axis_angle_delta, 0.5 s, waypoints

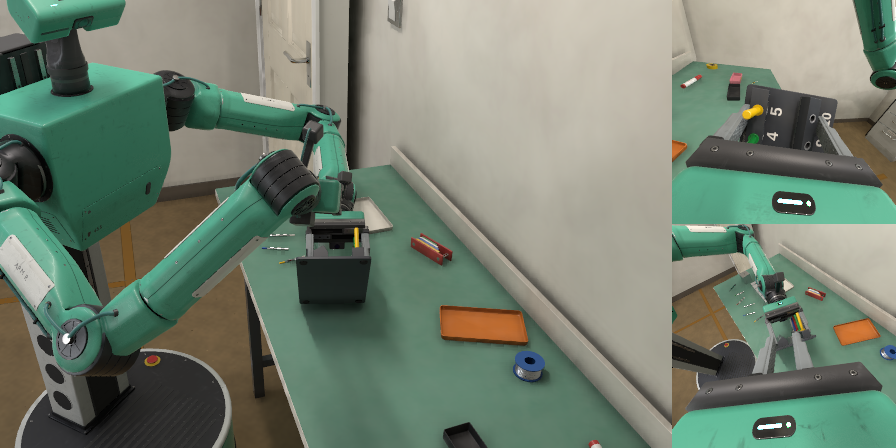R 631 -42 332, -18 78 -59, 96 26 5, 25. L 624 52 165, 47 -87 -13, -88 -47 0, 94. Camera 1077 -870 857, -38 77 -51, 89 45 1

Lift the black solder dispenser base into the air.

right position: 2.0 10.6 -2.2; rotation: -0.27 0.14 0.95 14.4
left position: -0.8 1.6 7.2; rotation: -0.87 -0.47 0.15 6.0; gripper: 8.4
